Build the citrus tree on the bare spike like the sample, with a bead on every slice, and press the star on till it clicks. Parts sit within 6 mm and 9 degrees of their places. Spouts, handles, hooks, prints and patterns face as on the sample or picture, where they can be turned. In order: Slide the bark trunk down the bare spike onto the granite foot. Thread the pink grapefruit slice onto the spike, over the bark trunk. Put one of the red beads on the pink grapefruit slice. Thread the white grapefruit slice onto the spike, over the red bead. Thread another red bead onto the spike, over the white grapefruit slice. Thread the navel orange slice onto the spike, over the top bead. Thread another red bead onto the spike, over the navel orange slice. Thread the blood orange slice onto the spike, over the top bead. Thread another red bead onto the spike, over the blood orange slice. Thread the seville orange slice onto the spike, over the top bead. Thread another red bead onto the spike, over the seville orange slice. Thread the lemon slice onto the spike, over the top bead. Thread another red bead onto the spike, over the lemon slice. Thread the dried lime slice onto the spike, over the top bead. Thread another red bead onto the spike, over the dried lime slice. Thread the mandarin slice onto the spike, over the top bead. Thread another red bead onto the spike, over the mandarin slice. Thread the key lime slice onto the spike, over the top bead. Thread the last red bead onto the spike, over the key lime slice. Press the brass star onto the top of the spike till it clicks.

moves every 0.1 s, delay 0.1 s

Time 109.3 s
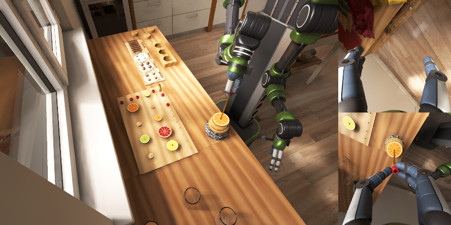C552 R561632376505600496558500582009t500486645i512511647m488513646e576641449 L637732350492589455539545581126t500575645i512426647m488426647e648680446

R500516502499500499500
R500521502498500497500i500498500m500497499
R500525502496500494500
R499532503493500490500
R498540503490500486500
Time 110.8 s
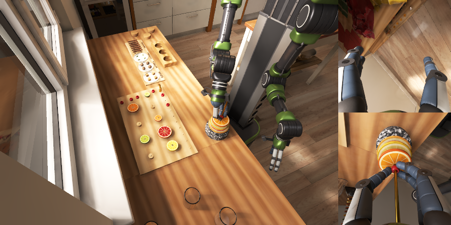C552 R560671376526595482558500582009t500486645i512512647m488513646e573663472 L637732350492589455539545581126t500575645i512426647m488426647e648680446

hold
hold
hold
R501498501t500501500i500498500m500498500
R500496502t500501500i500500501m500499500
R497487506t500498500i500502500m500502500
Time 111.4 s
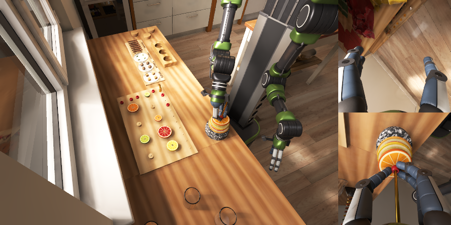C552 R560671376526595481558500582010t500486645i512512648m488513647e573663472 L637732350492589455539545581126t500575645i512426647m488426647e648680446

R491478511t500497500i500503500m500503500
R478470516t500496499i500504499m500504499
R464468519501502501500t500492499i500510499m500508499
R449474513502504502500t500485500i500517499m500515500
R439482504503507503500t500478500i500523499m500522500
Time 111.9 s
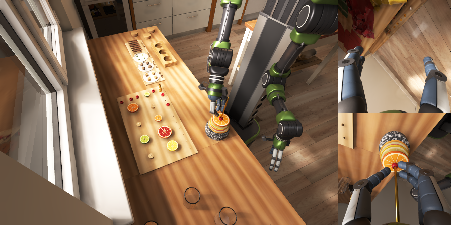C552 R553662380526595481558500581022t500479645i512518647m488519646e569661470 L637732350492589455539545581126t500575645i512426647m488426647e648680446

R434489495504509504500t500474501i500526500m500526501
R432494489504511505500t500475500i500526500m500526500
R431496486504511505500
R431499485504511505500
R432505486504511505500
